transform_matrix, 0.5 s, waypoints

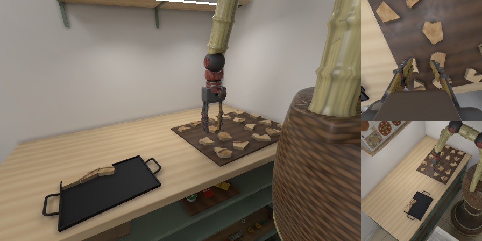R 476 242 73, 0 1 -100, 26 -97 -1, 54. Base. Camera -232 392 385, 93 -1 -36, -3 -100 -5
matrix: 0.965 0.262 -0.003 0.476 0.262 -0.965 0.007 0.242 -0.001 -0.008 -1.000 0.073; gripper: 0.054
base: 0.000 0.000 0.000

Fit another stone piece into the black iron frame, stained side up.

matrix: 0.950 -0.312 -0.002 0.547 -0.312 -0.950 -0.002 0.089 -0.002 0.003 -1.000 0.072
